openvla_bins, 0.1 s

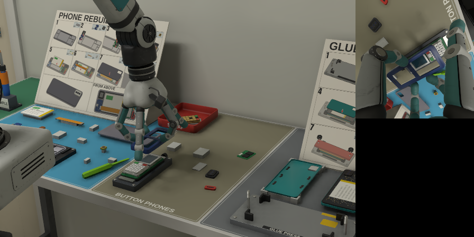R -62 47 1351, 11 93 35, -85 -9 52, 50, tips 0 -34 135, 99 -32 141, 19 27 134, -19 26 134, -97 -32 142. Base. Camera 644, -4 -92 -39

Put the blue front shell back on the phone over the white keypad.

123 138 126 127 130 127 57 128 128 128 128 128 128 128 128 128 128 128 128 128 128 128 128 128 128
